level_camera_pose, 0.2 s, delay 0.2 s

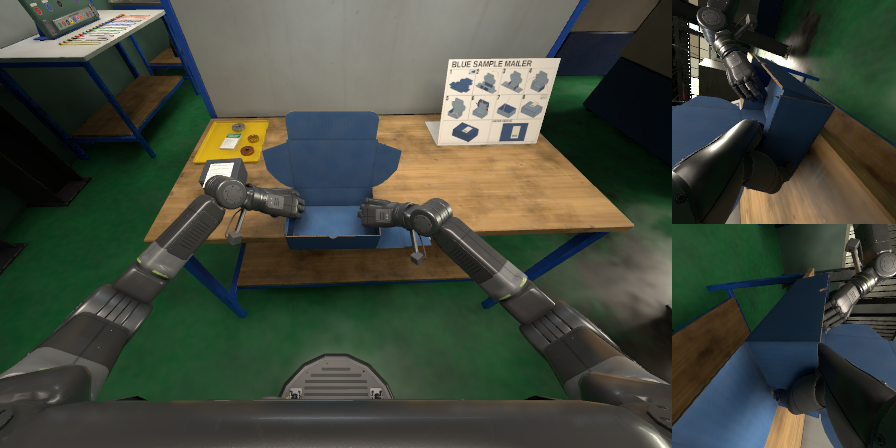R 107 555 456, 0 71 70, -100 1 -1, 0, tips 15 38 125, 21 50 125, 5 50 122, -13 50 121, -28 49 108. L -137 543 459, 2 85 53, -100 -2 7, 4, tips 16 -41 122, 21 -61 125, 4 -60 125, -12 -59 121, -27 -59 109. Base. Head 0 52. Camera 1428, 0 79 61, 100 0 0
R527639364500571570400501499000t500500500i500500500m500500500r500500500l500500500 L466636365502585553400498507004t500500500i500500500m500500500r500500500l500500500 B500500500 E500500

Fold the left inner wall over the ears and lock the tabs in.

Rt500529486i498490496m500497499r501497499l501500500 L466639365499577564401493508000t502492497i499506499m500503499r500501499l500501499
